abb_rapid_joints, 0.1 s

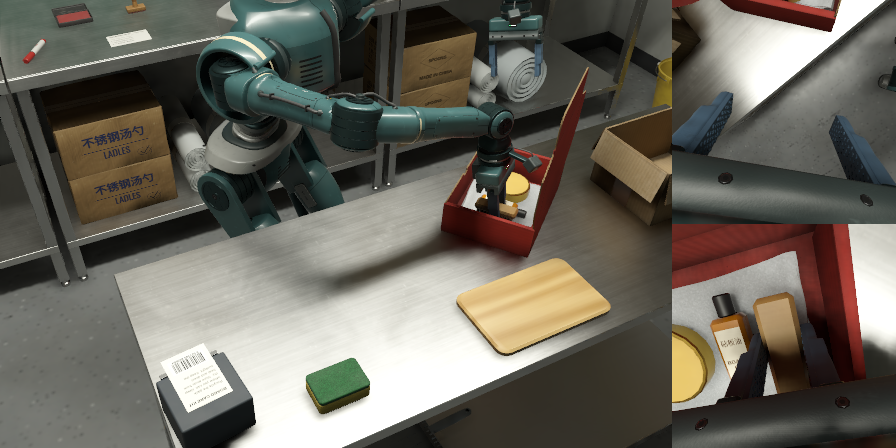R joints 98 16 -109 73 -88 70 58, 578 -73 57, 20 -1 -98, -1 -100 1, 31. L joints 114 60 -102 102 -75 76 -49, 496 256 201, 24 -24 -94, -97 -3 -24, 90. Torso joints 380. Base. Camera 795 -1239 994, -35 67 -65, 89 46 0
T_ROB_R: MoveAbsJ [97.5,16.3,-108.7,73.5,-88.3,70.4,58.0], vmax, fine, tool0;
T_ROB_R: g_MoveTo 30.8;
T_ROB_L: MoveAbsJ [113.8,59.9,-102.1,101.5,-75.2,76.5,-48.9], vmax, fine, tool0;
T_ROB_L: g_MoveTo 90.1;
Set_torso [379.9];
Set_base [0.0,0.0,0.0];

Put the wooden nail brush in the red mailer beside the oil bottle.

T_ROB_R: MoveAbsJ [95.9,16.1,-109.4,73.0,-89.5,68.7,58.3], vmax, fine, tool0;
T_ROB_R: g_MoveTo 0.0;
